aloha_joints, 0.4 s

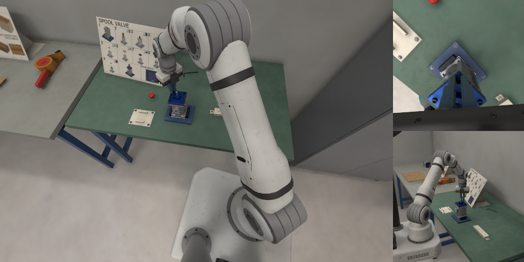R joints -46 44 86 0 51 166, 486 435 157, -1 -1 -100, 86 -51 -1, 8. Torso joints 555. Camera -14 168 767, 45 13 -88, 28 -96 0
[-0.795, 0.760, 1.508, 0.003, 0.886, 2.894, 0.07, 0.555]

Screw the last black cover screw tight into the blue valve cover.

[-0.795, 0.758, 1.513, 0.004, 0.881, 2.873, 0.20, 0.555]
